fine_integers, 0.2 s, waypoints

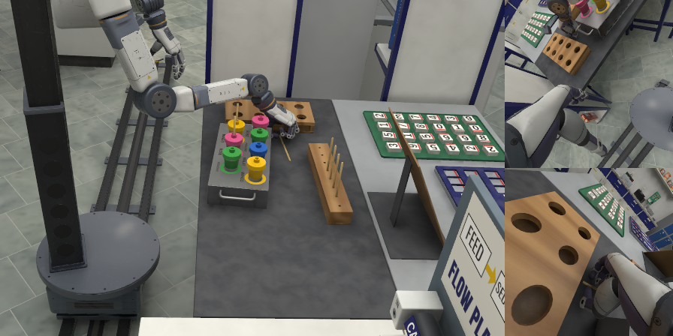R 596 -227 -4, -1 -5 -100, 97 -23 0, 8, tips 17 31 106, 18 64 107, 6 44 74, -10 41 66, -21 39 60. L 266 83 130, -23 18 -96, -78 55 29, 96, tips 15 12 123, 21 -106 124, 4 -106 125, -13 -107 122, -28 -104 102. Base. Camera -28 -1654 953, 29 77 -57, 95 -30 7
59601,-22716,-409,24399,19227,-571,757,1720,3114,10602,1785,6385,10750,587,4358,7381,-1024,4057,6607,-2119,3942,5987,26630,8253,13002,13801,-26510,-4053,9600,1505,1198,12309,2111,-10566,12423,401,-10620,12530,-1255,-10690,12154,-2815,-10437,10222,0,0,0

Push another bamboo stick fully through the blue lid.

59522,-22693,-621,24410,19250,-640,251,1718,3492,10603,1779,6109,10755,582,4360,7393,-1031,4053,6612,-2083,3947,5996,26658,8254,12999,13796,-26504,-4053,9600,1505,1197,12309,2111,-10564,12424,401,-10617,12530,-1255,-10692,12153,-2815,-10435,10223,-3,-18,2
